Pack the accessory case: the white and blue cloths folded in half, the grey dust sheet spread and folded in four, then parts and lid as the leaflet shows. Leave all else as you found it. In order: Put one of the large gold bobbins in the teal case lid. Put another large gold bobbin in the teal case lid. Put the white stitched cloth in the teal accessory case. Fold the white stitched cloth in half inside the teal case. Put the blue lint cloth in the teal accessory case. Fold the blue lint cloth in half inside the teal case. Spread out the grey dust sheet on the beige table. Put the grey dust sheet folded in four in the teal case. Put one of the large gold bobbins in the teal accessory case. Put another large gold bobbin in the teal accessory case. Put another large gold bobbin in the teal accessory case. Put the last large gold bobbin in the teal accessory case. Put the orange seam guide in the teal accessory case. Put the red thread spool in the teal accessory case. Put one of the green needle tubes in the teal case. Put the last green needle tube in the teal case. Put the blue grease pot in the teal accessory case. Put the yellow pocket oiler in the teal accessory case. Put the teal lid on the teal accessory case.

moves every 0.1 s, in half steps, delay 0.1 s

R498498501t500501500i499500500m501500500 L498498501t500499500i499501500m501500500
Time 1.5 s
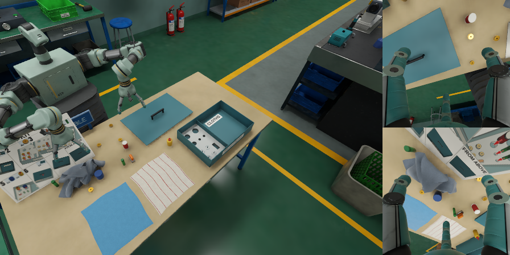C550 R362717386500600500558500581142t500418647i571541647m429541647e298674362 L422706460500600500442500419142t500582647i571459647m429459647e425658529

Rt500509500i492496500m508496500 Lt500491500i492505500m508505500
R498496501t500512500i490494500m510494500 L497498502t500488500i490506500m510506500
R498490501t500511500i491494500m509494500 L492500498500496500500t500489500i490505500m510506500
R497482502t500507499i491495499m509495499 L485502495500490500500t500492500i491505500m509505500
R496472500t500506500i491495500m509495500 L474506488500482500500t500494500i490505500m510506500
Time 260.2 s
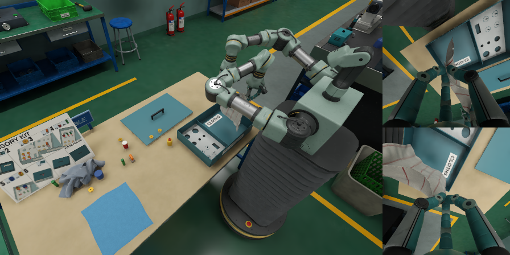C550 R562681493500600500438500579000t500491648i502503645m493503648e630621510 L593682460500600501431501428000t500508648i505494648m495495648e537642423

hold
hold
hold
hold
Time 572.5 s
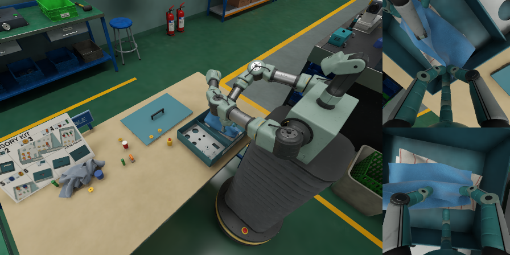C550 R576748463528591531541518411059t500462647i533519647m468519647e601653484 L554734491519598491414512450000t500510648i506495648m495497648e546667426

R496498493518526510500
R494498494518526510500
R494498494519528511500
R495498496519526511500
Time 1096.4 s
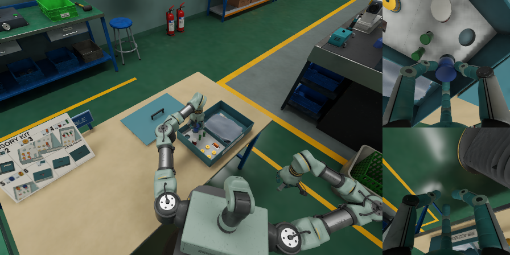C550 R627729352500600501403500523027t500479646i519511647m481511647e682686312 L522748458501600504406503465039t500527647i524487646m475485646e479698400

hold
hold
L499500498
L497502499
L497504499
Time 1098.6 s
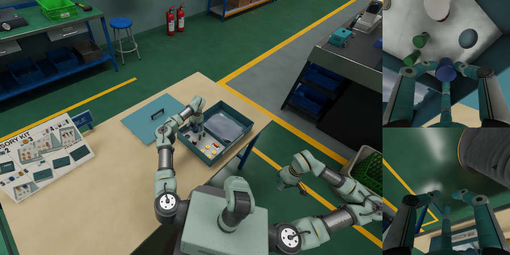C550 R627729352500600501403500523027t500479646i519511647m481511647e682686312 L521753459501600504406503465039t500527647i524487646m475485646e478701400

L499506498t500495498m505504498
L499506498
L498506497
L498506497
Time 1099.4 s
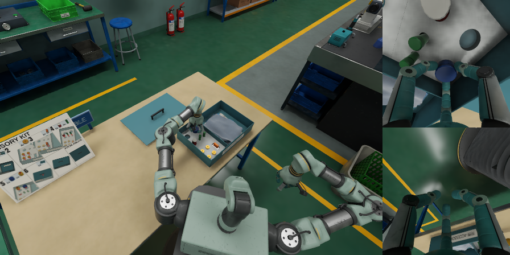C550 R627729352500600501403500523027t500479646i519511647m481511647e682686312 L521756459501600504406503465039t500526647i524486646m475485646e478702400

hold
L498500497
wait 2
Lt500497499i496502499m504503499
Lt500499500i499501500m502501500
Lt500501500i501500500m499500500
Lt500502500i502499500m498499500
Lt500503500i503498500m497498500
Lt500503500
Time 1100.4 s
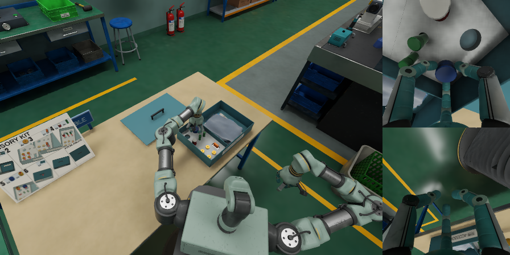C550 R627729352500600501403500523027t500479646i519511647m481511647e682686312 L522756459501600504406503465042t500528647i525486646m473485647e479703400

Lt500503500m499499500
hold
Lt500502500
Lt500501500i501500500
hold
L499496498
L499494498
L499490498
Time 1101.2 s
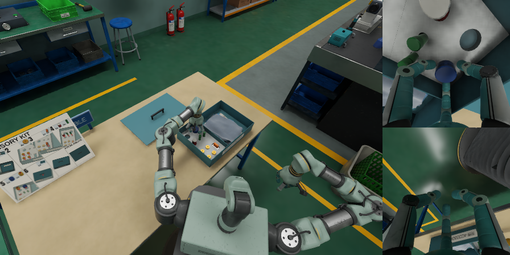C550 R627729352500600501403500523027t500479646i519511647m481511647e682686312 L521756459501600504406503465049t500532647i528484646m471483647e478703400

L498484497
L500474496
L498468497
L498464497
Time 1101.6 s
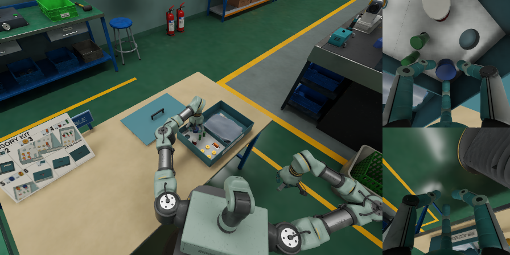C550 R627729352500600501403500523027t500479646i519511647m481511647e682686312 L522754459501600504406503465049t500532647i528484646m471483647e478702400

L498466497
L498470497
L498476497
hold
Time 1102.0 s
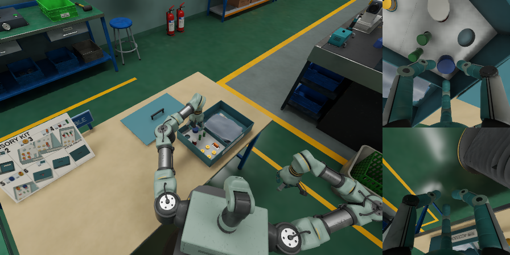C550 R627729352500600501403500523027t500479646i519511647m481511647e682686312 L522748459501600504406503465049t500532647i528484646m471483647e478698400

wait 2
L499496498
L498492497
L496482493
L491468489498500501500
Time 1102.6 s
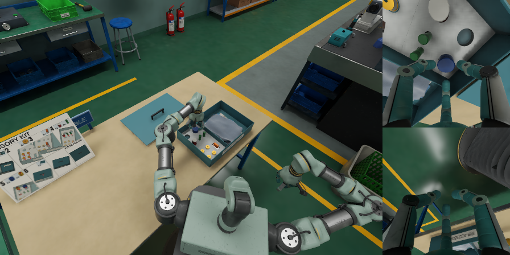C550 R627729352500600501403500523027t500479646i519511647m481511647e682686312 L521747459501600504406503465049t500532647i528484646m471483647e478697400

L483454485497498502500
L473444479497496502500t500503500i502498500m498499500
L457446470495494503500
L441452459495494503500t500502500
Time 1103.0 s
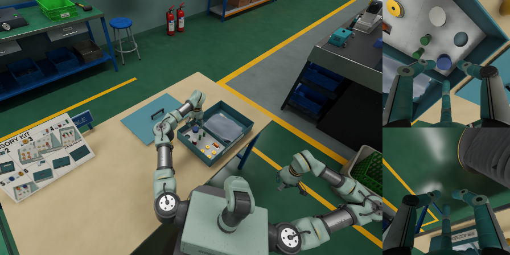C550 R627729352500600501403500523027t500479646i519511647m481511647e682686312 L519741457500600503407501464050t500533647i529484646m471483647e476693400

L424464451493492504500
L411474446493492504500
L404484443494490506500
L405492440494490506500
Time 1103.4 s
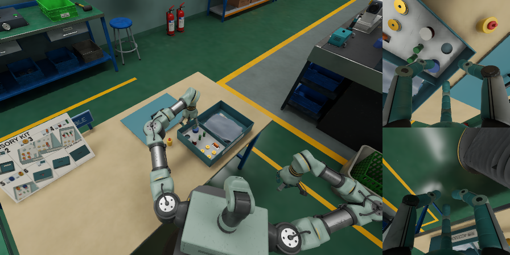C550 R627729352500600501403500523027t500479646i519511647m481511647e682686312 L508735450498600500408498460054t500535647i530482646m470482647e464689397

L409500439495490508500
L413508442495490508500
L420516445495490508500
L430524450494490506500
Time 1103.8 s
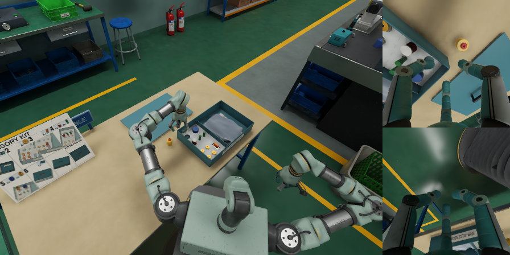C550 R627729352500600501403500523027t500479646i519511647m481511647e682686312 L492734441494600498411494455054t500535647i530482646m470482647e449689391

L447532462
L464538473497496502500
L481536486
L490532492
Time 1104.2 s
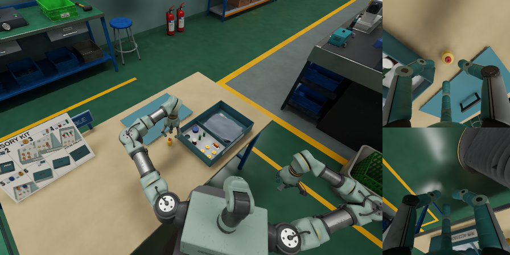C550 R627729352500600501403500523027t500479646i519511647m481511647e682686312 L482739434492600495413490451054t500535647i530482646m470482647e440692386

L495520496
L498510497
hold
hold
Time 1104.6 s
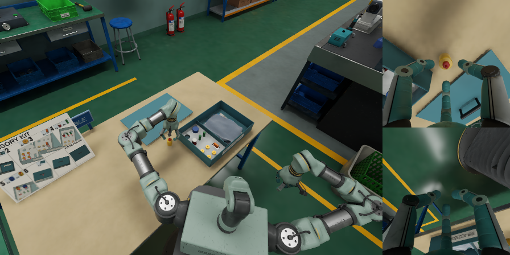C550 R627729352500600501403500523027t500479646i519511647m481511647e682686312 L481744433491599495413490451054t500535647i530482646m470482647e438695385

hold
hold
hold
L502498499
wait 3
L499500498t500499500m501501500
L499506498t500496499i496503499m505503498
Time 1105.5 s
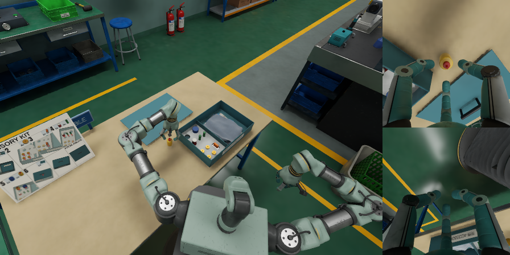C550 R627729352500600501403500523027t500479646i519511647m481511647e682686312 L481744433491599495413490451054t500535647i530482646m470482647e439695385

L498516497t500498500i499501500m502501500
L498526497t500497499i496502499m504502499
L498532497t500501500i500500501m499500500
L498534497t500501500
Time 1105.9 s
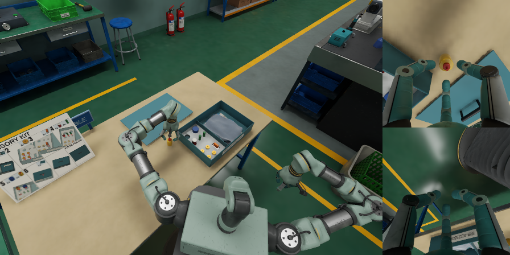C550 R627729352500600501403500523027t500479646i519511647m481511647e682686312 L481747433491599495413490451048t500532646i528484646m473484646e438696385

L498532497m498499501
L498526497i501500500
L498522497
L498516497
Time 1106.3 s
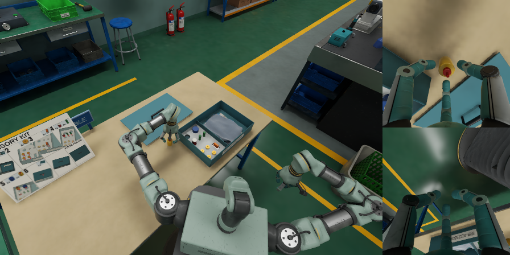C550 R627729352500600501403500523027t500479646i519511647m481511647e682686312 L480753433491599495413490451050t500533646i528484647m471484647e438700384

L498512497
hold
L501502497
hold
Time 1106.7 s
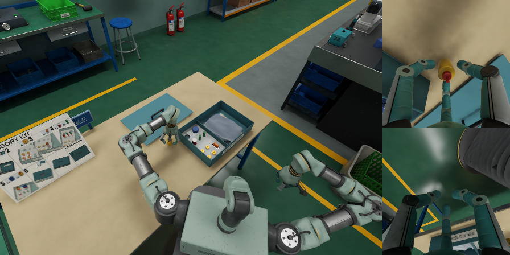C550 R627729352500600501403500523027t500479646i519511647m481511647e682686312 L480755433491599495413490451050t500533646i529484647m471483647e438701384

hold
Lt500496500i495502500m505503500
hold
L499498498t500496500i495503500m505503500
Lt500496501i495503500m505503500
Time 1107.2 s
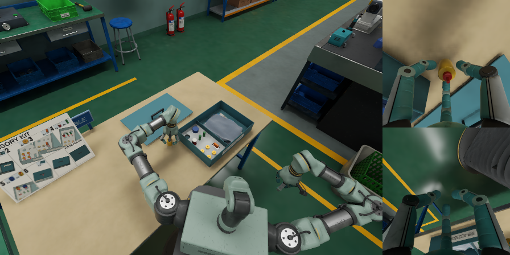C550 R627729352500600501403500523027t500479646i519511647m481511647e682686312 L480755433491599495413490451043t500530646i526485647m474485647e438702384

Lt500496501i496503500m505503500
Lt500495500i495503500m505503500
Lt500494500i495503500m505503500
Lt500497499i497502499m504502499
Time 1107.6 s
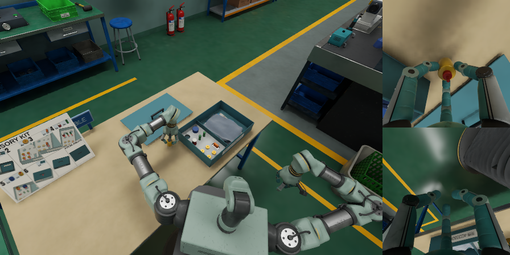C550 R627729352500600501403500523027t500479646i519511647m481511647e682686312 L480756433491599495413490451033t500525647i521488647m479488647e438702384

Lt500494497i493504496m508504496
Li492505496m508505496
hold
Li493504497
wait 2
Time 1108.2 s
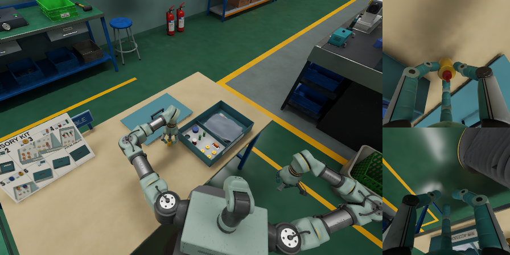C550 R627729352500600501403500523027t500479646i519511647m481511647e682686312 L480756433491599495413490451031t500525647i520488647m480489647e438702384

L501496497
L501492497
L501484497
L499474498
L499460498501502502500
L500448500501506502500
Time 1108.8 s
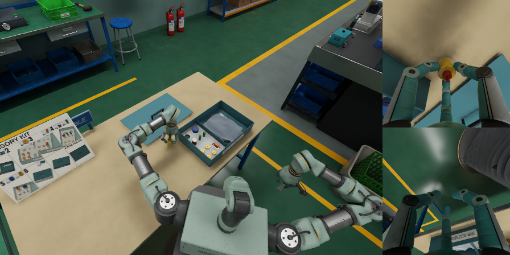C550 R627729352500600501403500523027t500479646i519511647m481511647e682686312 L480754433491599495413490451031t500525647i520488647m480489647e438701384

L503428501500512500500
L507414503500516500500
L514410507500520500500
L525416513500524500500
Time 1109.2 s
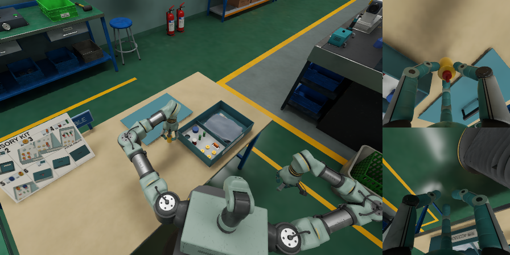C550 R627729352500600501403500523027t500479646i519511647m481511647e682686312 L481744433491599495411490456031t500525647i520488647m480489647e438694385

L542430521500526500500t500496499i495503498m505502498
L557444526500528500500
L567460531500530500500i495504498
L571472533500532500500
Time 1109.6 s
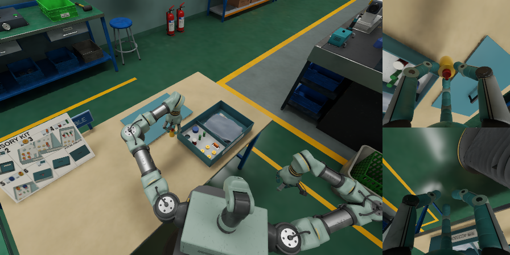C550 R627729352500600501403500523027t500479646i519511647m481511647e682686312 L486732436490599497405490469031t500525647i520488647m481489647e444685388

L574488534500532500500
L574504534501532502500
L572520530503532501500
L564532526502528499500
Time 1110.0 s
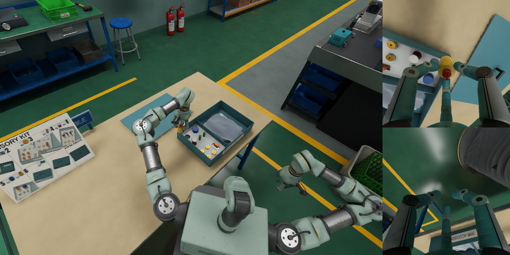C550 R627729352500600501403500523027t500479646i519511647m481511647e682686312 L499729442490599498401489487031t500525647i520488647m481489647e456682393

L546544516502520499500
L530552507i495505497m504502498
L514554500
L506550498500502500500
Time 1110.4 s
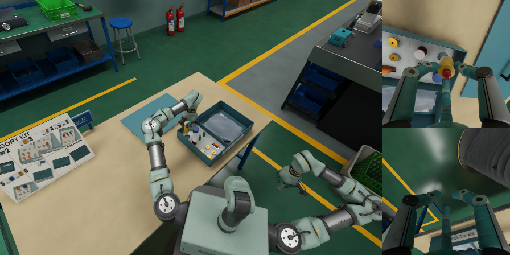C550 R627729352500600501403500523027t500479646i519511647m481511647e682686312 L508736446489599500401489500031t500525647i520488647m481489647e464686396

L501544497
L499536498
L498524497
L499512498
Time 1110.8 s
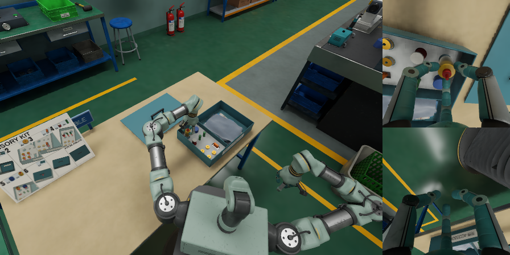C550 R627729352500600501403500523027t500479646i519511647m481511647e682686312 L509744446489599500401489501031t500525647i521488646m481489646e464691397

L498504497
hold
hold
hold
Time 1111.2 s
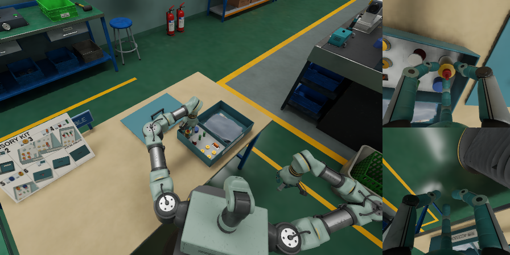C550 R627729352500600501403500523027t500479646i519511647m481511647e682686312 L509746446489599500401489501031t500525647i521488646m481489646e464692397

L499498498
L500500500
L502502499
L503506501
L502506499
L500506500
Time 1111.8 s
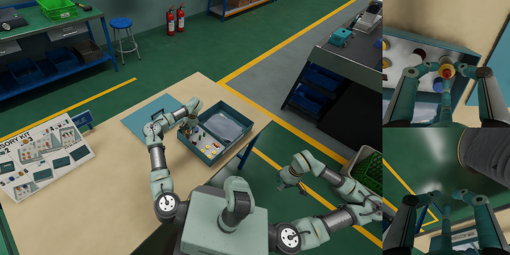C550 R627729352500600501403500523027t500479646i519511647m481511647e682686312 L509747446489599500401489501031t500525647i521488646m481489646e465693397

L499506498t500495498i495505498m503502499
L499506498
L499506498
L499506498
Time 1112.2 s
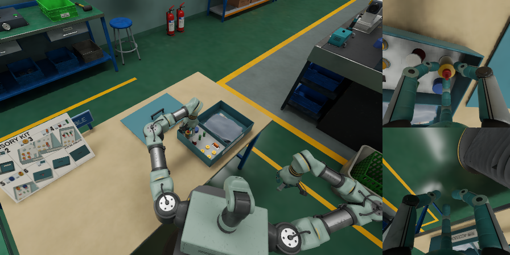C550 R627729352500600501403500523027t500479646i519511647m481511647e682686312 L509748446489599500401489501031t500525647i521488646m481489646e465694397

hold
L498502497
hold
hold
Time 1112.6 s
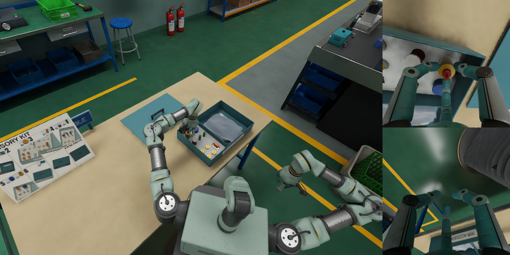C550 R627729352500600501403500523027t500479646i519511647m481511647e682686312 L510750446489599500401489501031t500525647i521488646m481489646e465695397

L499498498
hold
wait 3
L498500497
L498502497
